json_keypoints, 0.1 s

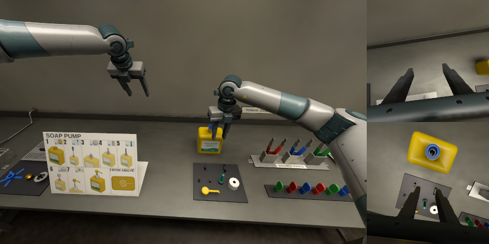R 621 -147 211, 2 0 -100, 16 -99 0, 40. L 732 244 378, 42 0 -91, -1 -100 0, 75. Base. Camera 143 4 682, 78 3 -63, 4 -100 0
{"right": {"points": [618.7, -146.9, 331.3, 615.8, -117.6, 211.2, 625.6, -176.5, 211.4]}, "left": {"points": [681.6, 244.5, 486.2, 732.1, 196.7, 377.5, 732.8, 291.3, 377.5]}, "base": [0.0, 0.0, 0.000]}

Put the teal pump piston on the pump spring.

{"right": {"points": [565.8, -158.1, 302.4, 561.5, -128.7, 182.4, 571.3, -187.7, 182.5]}, "left": {"points": [681.8, 244.4, 486.0, 732.2, 196.8, 377.3, 733.0, 291.4, 377.4]}, "base": [0.1, 0.0, 0.000]}
